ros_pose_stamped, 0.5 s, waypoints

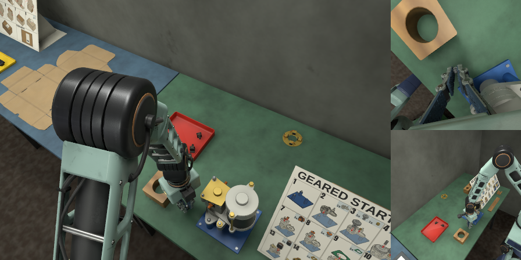R 381 134 884, -1 0 -100, 95 -32 -1, 10. Base. Camera 163 -159 1719, 45 42 -79, 58 -81 -10
pose: {position: {x: 0.3814, y: 0.1338, z: 0.8844}, orientation: {x: -0.812, y: -0.584, z: 0.005, w: 0.002}}
gripper: {position: 0.0096}
base: {forward: 0.0000, left: 0.0000, turn_left: 0.000}

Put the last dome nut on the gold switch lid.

pose: {position: {x: 0.3823, y: 0.1273, z: 0.9605}, orientation: {x: -0.557, y: -0.831, z: 0.004, w: 0.003}}
gripper: {position: 0.0066}
base: {forward: -0.0001, left: 0.0001, turn_left: 0.000}
